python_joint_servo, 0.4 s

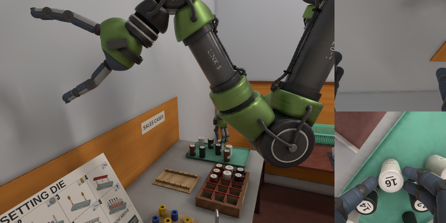R joints 28 4 74 -17 -40 -154, 475 -455 68, 0 0 -100, -71 71 0, 34, tips 0 -26 146, 12 25 147, -12 25 147. L joints 27 14 137 0 -108 0, 559 468 601, 88 46 -13, -11 -6 -99, 126, tips 0 75 145, 12 -74 147, -12 -74 147. Torso joints 813. Base. Camera 201 748 604, 44 -86 -28, -90 -44 -6
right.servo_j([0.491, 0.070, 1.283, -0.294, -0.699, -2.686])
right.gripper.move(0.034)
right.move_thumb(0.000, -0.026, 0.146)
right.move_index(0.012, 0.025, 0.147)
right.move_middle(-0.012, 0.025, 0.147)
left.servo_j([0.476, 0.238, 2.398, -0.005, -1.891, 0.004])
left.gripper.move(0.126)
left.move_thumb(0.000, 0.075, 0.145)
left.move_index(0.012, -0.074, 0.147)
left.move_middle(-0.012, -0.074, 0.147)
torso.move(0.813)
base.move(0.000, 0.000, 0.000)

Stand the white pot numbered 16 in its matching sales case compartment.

right.servo_j([0.491, 0.076, 1.258, -0.302, -0.679, -2.677])
right.gripper.move(0.014)
right.move_thumb(0.000, -0.014, 0.142)
right.move_index(0.012, 0.017, 0.145)
right.move_middle(-0.012, 0.016, 0.144)
